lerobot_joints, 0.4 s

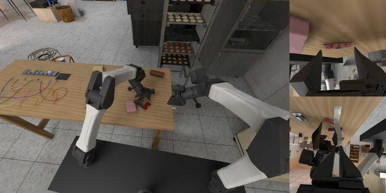R joints 20 10 103 40 41 -57, 392 -71 129, 3 81 -59, -100 3 -1, 11. L joints 20 45 69 76 47 -104, 435 77 24, -34 -60 -72, 87 -50 0, 75. Camera 27 12 648, 59 10 -80, 16 -99 0
{"right_j1.pos": 19.6, "right_j2.pos": 9.6, "right_j3.pos": 103.3, "right_j4.pos": 40.0, "right_j5.pos": 41.1, "right_j6.pos": -56.8, "right_grip.pos": 14, "left_j1.pos": 19.6, "left_j2.pos": 45.3, "left_j3.pos": 68.9, "left_j4.pos": 75.5, "left_j5.pos": 47.2, "left_j6.pos": -104.4, "left_grip.pos": 100}

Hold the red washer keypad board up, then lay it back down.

{"right_j1.pos": 19.6, "right_j2.pos": 9.6, "right_j3.pos": 103.3, "right_j4.pos": 40.0, "right_j5.pos": 41.1, "right_j6.pos": -56.8, "right_grip.pos": 12, "left_j1.pos": 19.6, "left_j2.pos": 45.8, "left_j3.pos": 68.7, "left_j4.pos": 76.1, "left_j5.pos": 46.8, "left_j6.pos": -105.7, "left_grip.pos": 99}
